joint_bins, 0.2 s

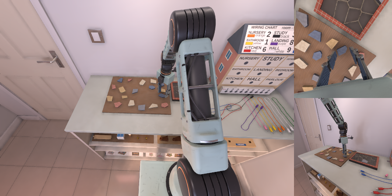R joints -9 47 -7 92 7 42 44, 569 41 54, 0 -1 -100, -70 -72 1, 54. Torso joints 437. Base. Camera -4 137 707, 62 2 -78, 3 -100 0

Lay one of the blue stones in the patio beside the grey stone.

129 131 129 126 128 128 127 99 128 128 128 128
